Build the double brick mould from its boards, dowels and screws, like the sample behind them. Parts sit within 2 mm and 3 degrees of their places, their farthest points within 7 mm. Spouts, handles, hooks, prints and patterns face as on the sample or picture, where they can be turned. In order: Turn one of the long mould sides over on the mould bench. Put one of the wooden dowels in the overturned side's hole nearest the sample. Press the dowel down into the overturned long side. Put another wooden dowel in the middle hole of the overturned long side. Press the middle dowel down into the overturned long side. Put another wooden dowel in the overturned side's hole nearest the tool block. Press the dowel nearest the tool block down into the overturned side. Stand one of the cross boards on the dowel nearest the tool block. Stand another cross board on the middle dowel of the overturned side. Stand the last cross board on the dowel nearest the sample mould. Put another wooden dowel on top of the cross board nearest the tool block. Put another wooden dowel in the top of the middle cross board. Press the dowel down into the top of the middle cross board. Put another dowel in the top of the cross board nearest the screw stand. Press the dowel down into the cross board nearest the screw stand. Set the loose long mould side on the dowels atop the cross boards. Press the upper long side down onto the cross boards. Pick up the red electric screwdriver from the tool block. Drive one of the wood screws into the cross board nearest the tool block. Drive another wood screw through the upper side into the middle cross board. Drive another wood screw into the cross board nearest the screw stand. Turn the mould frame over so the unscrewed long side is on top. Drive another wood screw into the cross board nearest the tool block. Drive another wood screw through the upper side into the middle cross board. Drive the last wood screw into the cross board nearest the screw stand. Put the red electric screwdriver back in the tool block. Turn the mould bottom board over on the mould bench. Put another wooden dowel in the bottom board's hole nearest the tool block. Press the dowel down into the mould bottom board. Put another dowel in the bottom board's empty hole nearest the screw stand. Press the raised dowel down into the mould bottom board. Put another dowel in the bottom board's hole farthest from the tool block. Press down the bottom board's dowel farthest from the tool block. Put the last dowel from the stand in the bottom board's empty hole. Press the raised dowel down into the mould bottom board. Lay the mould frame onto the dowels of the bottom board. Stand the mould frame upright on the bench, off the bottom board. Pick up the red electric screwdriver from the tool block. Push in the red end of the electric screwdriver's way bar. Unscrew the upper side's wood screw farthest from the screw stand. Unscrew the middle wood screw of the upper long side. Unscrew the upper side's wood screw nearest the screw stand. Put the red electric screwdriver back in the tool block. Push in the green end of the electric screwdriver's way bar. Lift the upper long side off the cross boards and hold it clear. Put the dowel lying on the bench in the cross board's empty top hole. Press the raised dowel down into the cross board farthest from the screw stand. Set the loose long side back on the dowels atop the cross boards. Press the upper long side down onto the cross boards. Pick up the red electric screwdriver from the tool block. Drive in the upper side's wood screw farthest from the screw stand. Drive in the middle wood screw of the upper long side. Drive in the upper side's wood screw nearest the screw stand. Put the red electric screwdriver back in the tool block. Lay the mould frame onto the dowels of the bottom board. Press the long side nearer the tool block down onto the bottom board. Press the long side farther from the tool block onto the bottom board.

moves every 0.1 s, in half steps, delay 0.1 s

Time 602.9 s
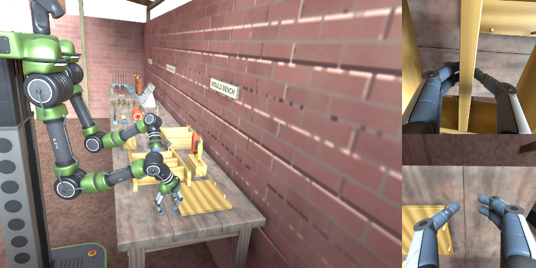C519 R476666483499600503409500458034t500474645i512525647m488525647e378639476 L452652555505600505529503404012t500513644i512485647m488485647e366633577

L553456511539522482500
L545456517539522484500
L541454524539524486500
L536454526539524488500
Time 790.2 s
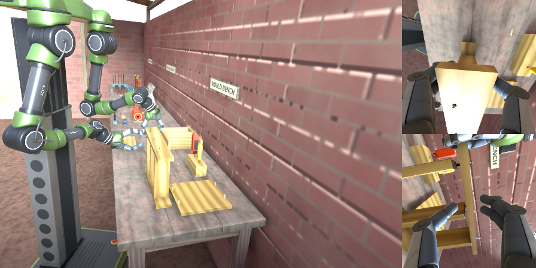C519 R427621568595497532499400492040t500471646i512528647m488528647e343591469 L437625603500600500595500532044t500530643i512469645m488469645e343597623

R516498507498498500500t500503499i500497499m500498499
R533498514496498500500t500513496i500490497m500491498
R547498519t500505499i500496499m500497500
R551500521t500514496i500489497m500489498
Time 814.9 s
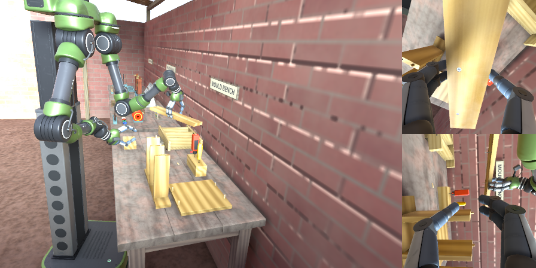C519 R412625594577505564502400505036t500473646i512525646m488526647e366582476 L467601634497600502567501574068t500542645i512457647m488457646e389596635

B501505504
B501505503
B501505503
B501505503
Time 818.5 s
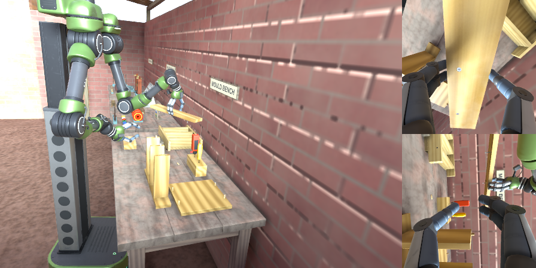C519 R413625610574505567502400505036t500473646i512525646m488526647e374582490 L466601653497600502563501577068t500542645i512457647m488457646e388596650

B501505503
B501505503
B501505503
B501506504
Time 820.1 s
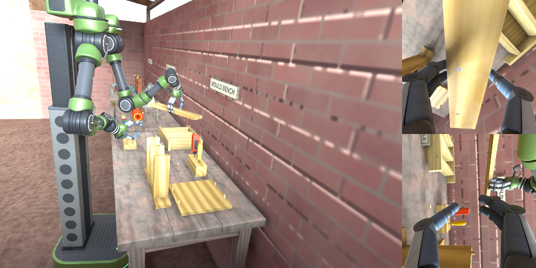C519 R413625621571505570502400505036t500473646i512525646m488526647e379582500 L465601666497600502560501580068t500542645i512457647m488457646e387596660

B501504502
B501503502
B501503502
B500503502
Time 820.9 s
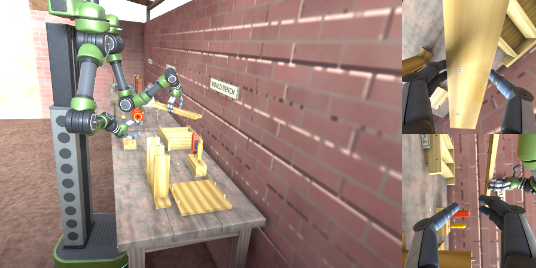C519 R413625624570505571502400505036t500473646i512525646m488526647e380582503 L464601670497600502560501580068t500542645i512457647m488457646e387596663

hold
Lt500465492i500532492m500532493 B501501501
hold
hold
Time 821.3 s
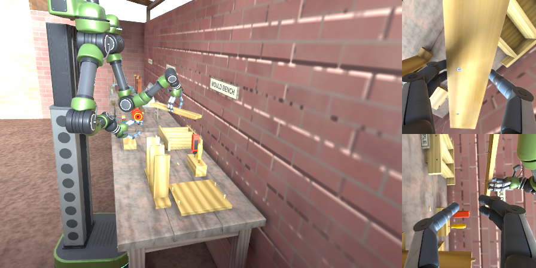C519 R413625625570505571502400505036t500473646i512525646m488526647e380582503 L464601670497600502559501580068t500542645i512457646m488457646e387596664

hold
B500501501
B500502501
B500502501
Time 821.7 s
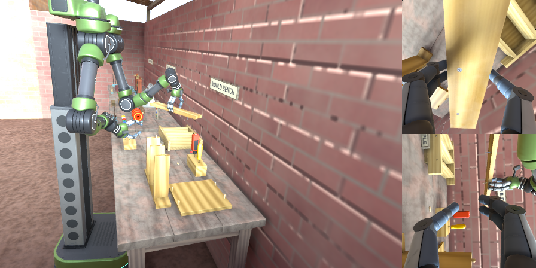C519 R413625625570505571502400505036t500473646i512525646m488526647e380582504 L464601671497600502559501581068t500543645i512457646m488457646e387596664

B500502501
B501503502
B501504502
B501504502
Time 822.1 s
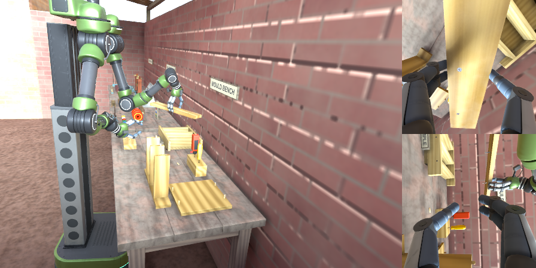C519 R413625627570505571502400505036t500473646i512525646m488526647e381582505 L464601672497600502559501581068t500543645i512457646m488457646e386596665

B500503502
B501503502
B501504502
B501505503
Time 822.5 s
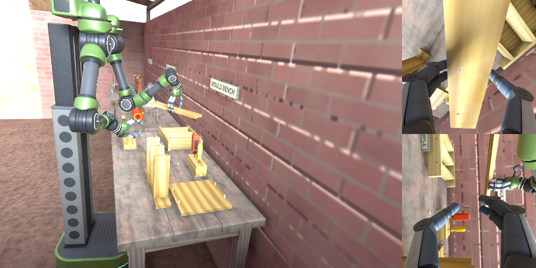C519 R413625629569505572502400505036t500473646i512525646m488526647e382582506 L464601675497600502559501581068t500543645i512457646m488457646e386596667

B500505503
B501505503
B501505503
B501505503
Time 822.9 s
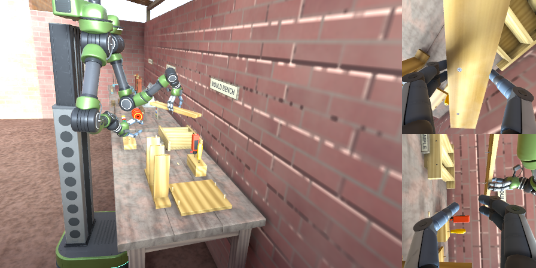C519 R413625631569505572502400505036t500473646i512525646m488526647e382582509 L463601678497600502558501582068t500543645i512457646m488457646e386596669

B501505503
B501505503
B501505503
B501505503
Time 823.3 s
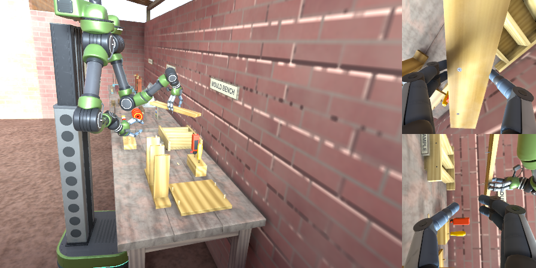C519 R413625634568505573502400505036t500473646i512525646m488526647e384582511 L463601681496600502557501582068t500543645i512457646m488457646e385596672

B501506504
B501506504
B501505503
B501505503
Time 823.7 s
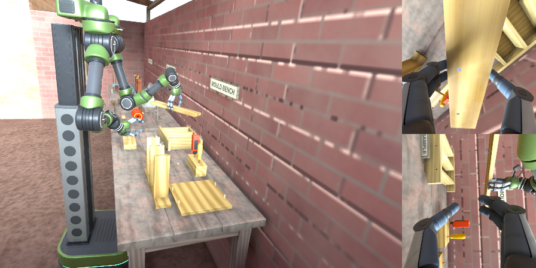C519 R413625637567505574502400505036t500473646i512525646m488526647e385582514 L462601685496600502556501583068t500543645i512457646m488457646e385596675

B501505503
B501505503
B501505503
B501505503
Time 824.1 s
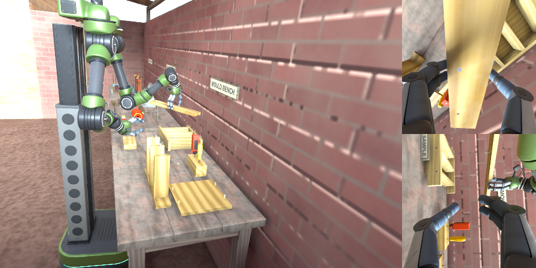C519 R413625640567505574501400505036t500473646i512525646m488526647e386582517 L462601688496600502555501583068t500543645i512457646m488457646e384596677

B501504502
B501504502
B501504502
B501504502
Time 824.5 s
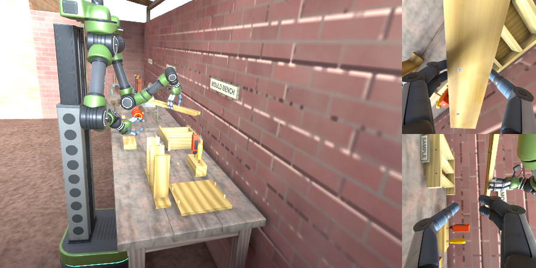C519 R413625642566505575501400505036t500473646i512525646m488526647e387582519 L461601691496600502555501584068t500543645i512457646m488457646e384596680

B500503502
B500503502
B500502502
B501502502
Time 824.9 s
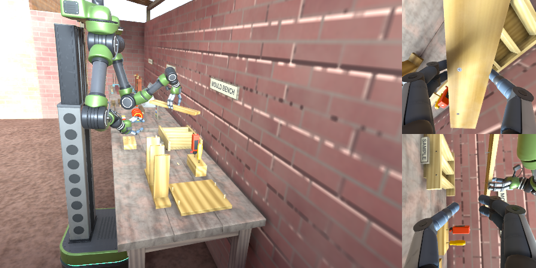C519 R412625644566505575501400505036t500473646i512525646m488526647e387582521 L461601693496600501554501584068t500543645i512457646m488457646e384596681

B501502501
hold
B500501501
hold
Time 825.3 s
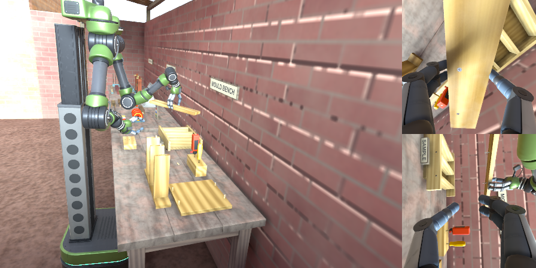C519 R413625645566505575501400505036t500473646i512525646m488526647e387582522 L461601694496600501554501584068t500543645i512457646m488457646e384596682

hold
hold
B500501500
hold
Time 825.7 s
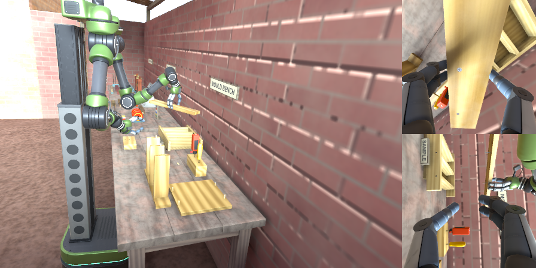C519 R412625645565505576501400505036t500473646i512525646m488526647e388582522 L460601694496600501554501584068t500543645i512457646m488457646e383596682

B500501501
B500502501
hold
B501502501
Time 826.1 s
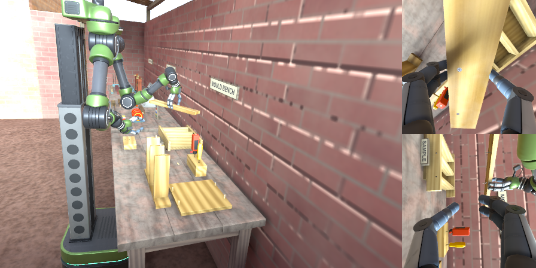C519 R412625646565505576501400505036t500473646i512525646m488526647e388582522 L460601695496600502554501584068t500543645i512457646m488457646e383596683

B501503502
B501503502
B501503502
B501504502
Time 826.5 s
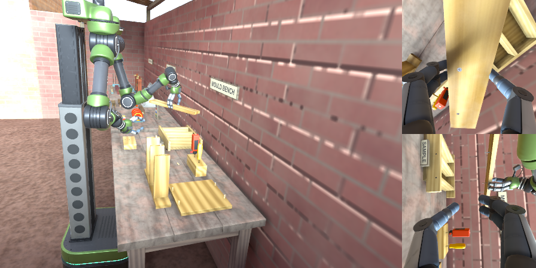C519 R412625648565505576501400505036t500473646i512525646m488526647e389582524 L460601697496600501553501585068t500543645i512457646m488457646e383596685

B500504502
B500504503
B501504503
B501505503
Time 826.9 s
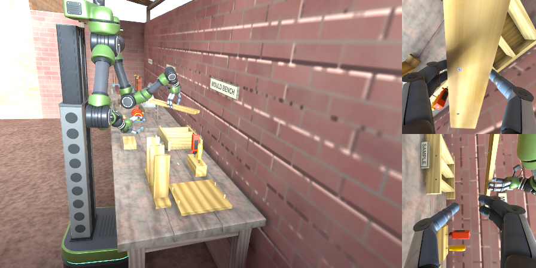C519 R412625650564505576501400505036t500473646i512525646m488526647e389582526 L459601699496600501553501585068t500543645i512457646m488457646e383596686

B501505503
B501505503
B501505503
B501505503
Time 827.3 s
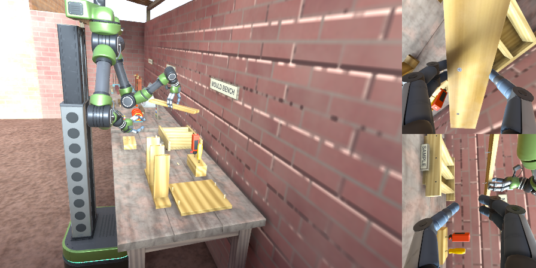C519 R412625653564505577501400505036t500473646i512525646m488526647e390582528 L459601702496600501552501585068t500543645i512457646m488457646e382596689

B501505503
B501505503
B501506503
B501506503
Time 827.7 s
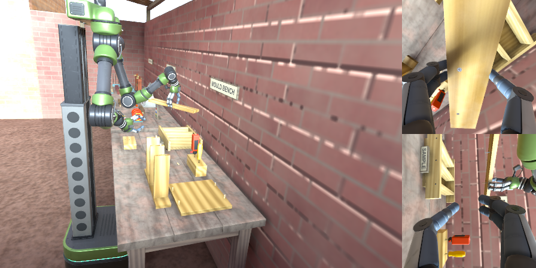C519 R412625655563505578501400505036t500473646i512525646m488526647e391582531 L458601706496600501551501586068t500543645i512457646m488457646e381596691

B501505503
B501505503
B501505503
B501505503
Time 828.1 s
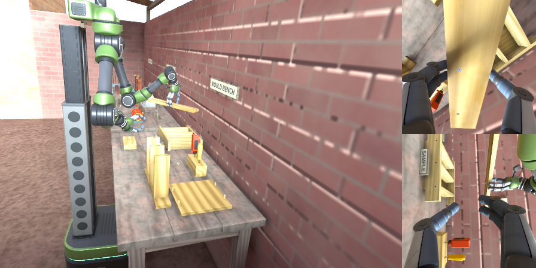C519 R411625658562505578501400505036t500473646i512525646m488526647e392582534 L457601709496600501550501586068t500543645i512457646m488457646e381596694

B501505503
B501505503
B501505503
B501505503
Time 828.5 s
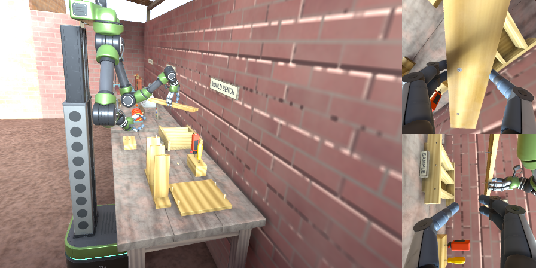C519 R411625661561505579501400505036t500473646i512525646m488526647e393582537 L456601713496600501549501587068t500543645i512457646m488457646e380596697

B501504503
B501504502
B501503502
B500503502
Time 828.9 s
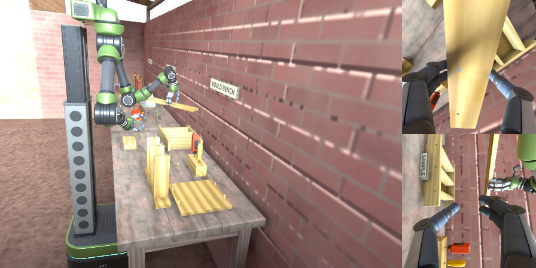C519 R411625664561505579501400505036t500473646i512525646m488526647e393582539 L456601715496600501549501587068t500543645i512457646m488457646e380596699

B500503502
B501503502
B501502501
B500502501
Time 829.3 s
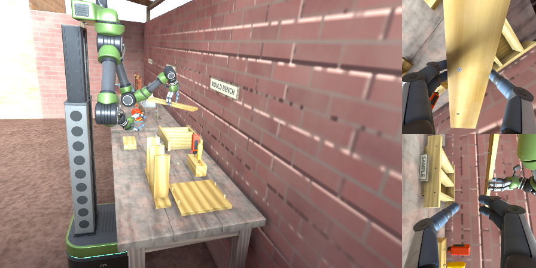C519 R410625665560505580501400505036t500473646i512525646m488526647e394582540 L455601717496600501548501588068t500543645i512457646m488457646e379596700

hold
B500501501
hold
hold
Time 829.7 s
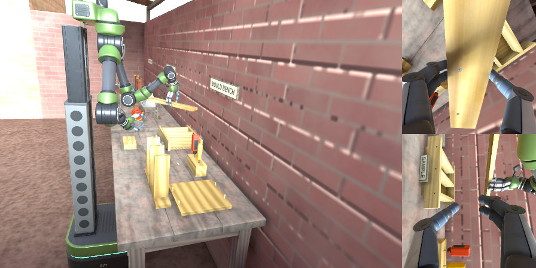C519 R410625666560505580501400505036t500473646i512525646m488526647e394582541 L455601718496600501548501588068t500543645i512457646m488457646e379596701

hold
B500501500
hold
B501501501
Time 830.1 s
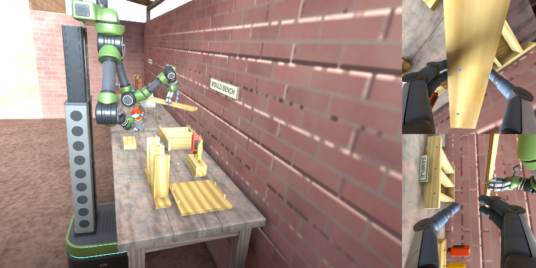C519 R410625666560505580501400505036t500473646i512525646m488526647e394582541 L455601718496600501548501588068t500543645i512457646m488457646e379596701

B501502501
B501502501
B500502501
B500503502
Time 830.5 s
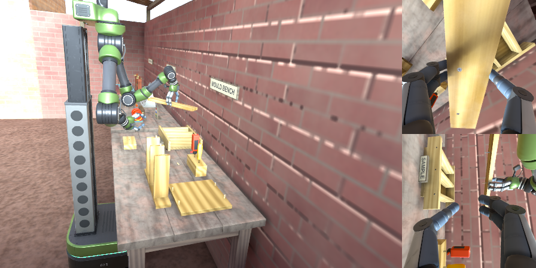C519 R410625667560505580501400505036t500473646i512525646m488526647e394582542 L455601719496600501548501588068t500543645i512457646m488457646e379596702

B500503502
B501503502
B501504502
B501504503
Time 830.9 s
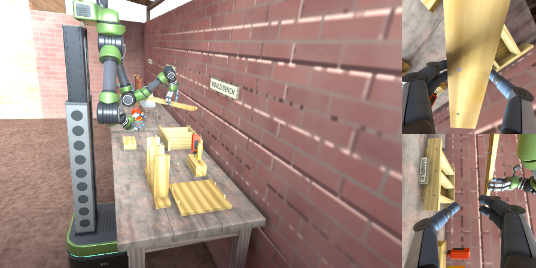C519 R410625669559505580501400505036t500473646i512525646m488526647e395582543 L454601721496600501547501588068t500543645i512457646m488457646e378596703

B501504503
B501504503
B501505502
B501505503
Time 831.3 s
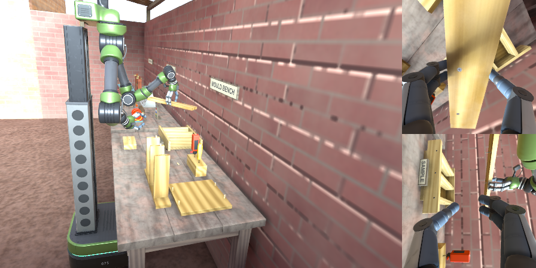C519 R410625671559505581501400505036t500473646i512525646m488526647e395582546 L454601724496600501547501588068t500543645i512457646m488457646e378596705

B501505503
B501505503
B501505503
B501505503
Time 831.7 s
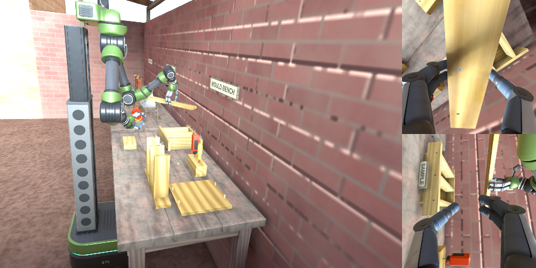C519 R409625674558505581501400505036t500473646i512525646m488526647e396582548 L453601727496600501546501589068t500543645i512457646m488457646e377596708

B501505503
B501506503
B501506503
B501505503
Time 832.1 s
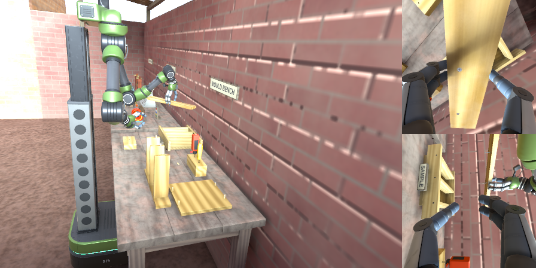C519 R409625677557505582501400505036t500473646i512525646m488526647e397582552 L451601730496600501545501589068t500543645i512457646m488457646e376596711

B501505504
B501505504
B501505503
B501505502
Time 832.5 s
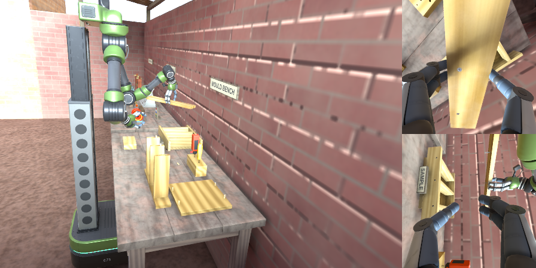C519 R408625680556505582501400506036t500473646i512525646m488526647e398582554 L450601734496600501544501590068t500543645i512457646m488457646e375596713

B501505503
B501505503
B501505503
B500504502
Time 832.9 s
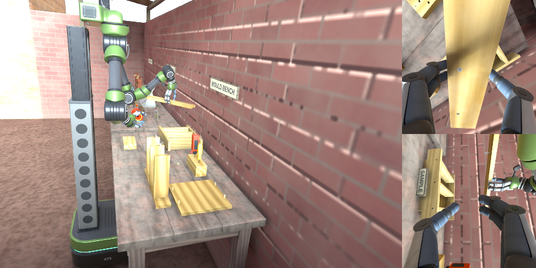C519 R408625682556505583501400506036t500473646i512525646m488526647e398582556 L450601736496600501543501590068t500543645i512457646m488457646e375596715

B500504502
B501503502
B501503502
B501503502
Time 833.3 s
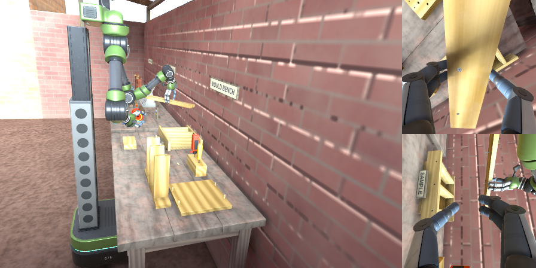C519 R407625684555505583501400506036t500473646i512525646m488526647e398582558 L449601739496600501543501590068t500543645i512457646m488457646e374596717

B500503502
B500502502
B500502501
hold
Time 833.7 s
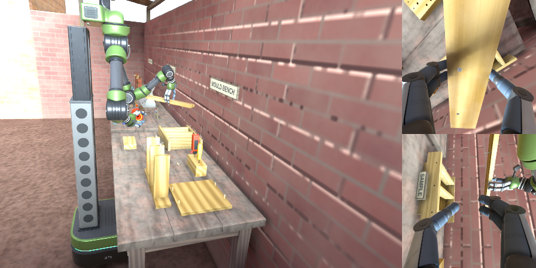C519 R407625686555505584501400506036t500473646i512525646m488526647e399582560 L448601740496600501542501591068t500543645i512457646m488457646e373596719

B501502501
hold
hold
hold
